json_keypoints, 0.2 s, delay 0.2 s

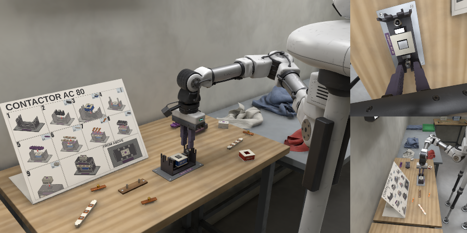R 581 240 942, 1 -1 -100, 96 27 1, 21. Base. Camera -334 789 1465, 82 -44 -37, -47 -88 2
{"arm": {"points": [579.3, 240.6, 1062.1, 561.3, 234.2, 941.9, 600.9, 245.1, 942.4]}, "base": [0.0, 0.0, 0.000]}

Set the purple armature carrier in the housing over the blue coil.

{"arm": {"points": [646.6, 209.3, 1079.7, 617.4, 199.8, 959.4, 679.1, 216.8, 960.0]}, "base": [-0.1, 0.0, 0.000]}
